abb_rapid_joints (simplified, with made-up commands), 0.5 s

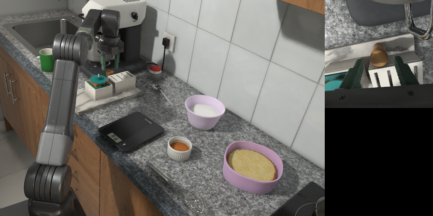R joints -54 47 36 0 98 -37, 487 485 109, 0 0 -100, 100 3 0, 55. Torso joints 335. Base. Camera -104 -773 808, 49 68 -55, 84 -53 11
MoveAbsJ [-54.4,46.7,35.9,0.0,97.6,-37.5], v10, fine, tool0;
g_MoveTo 54.6;
Set_torso [335.2];
Set_base [0.0,0.0,0.0];

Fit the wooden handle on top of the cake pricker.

MoveAbsJ [-54.3,47.2,42.5,0.1,90.5,-37.5], v100, fine, tool0;
g_MoveTo 14.6;
Set_base [-0.1,-0.1,0.0];
